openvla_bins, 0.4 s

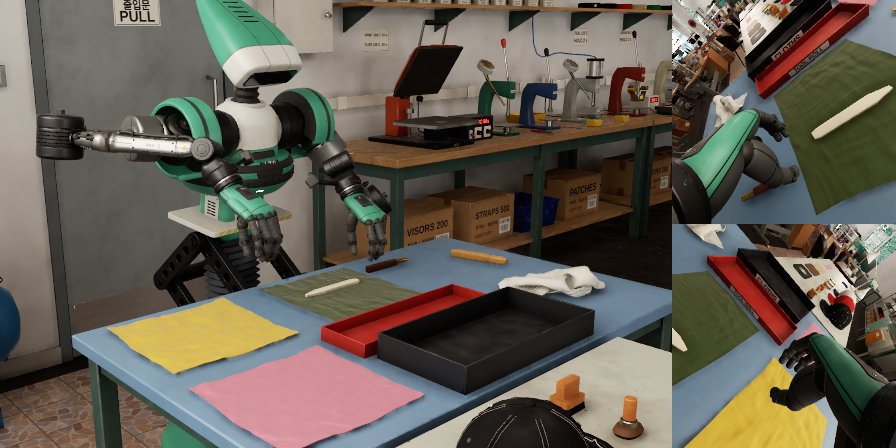R -151 55 1526, 2 97 24, 86 11 -50, 40, tips 15 20 124, 21 74 126, 4 74 126, -12 75 122, -27 77 109. L 65 66 1831, 1 97 22, -66 -16 73, 48, tips 15 -16 124, 23 -78 125, 6 -79 125, -10 -40 66, -21 -39 59. Base. Camera 555, -1 -97 -23

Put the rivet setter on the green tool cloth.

128 128 128 128 128 128 105 128 128 128 128 128 128 128 128 128 128 128 128 128 128 128 150 121 155 128 128 128 109 128 128 128 128 129 128 128 128 128 128 127 128 128 127 128 128 128 128
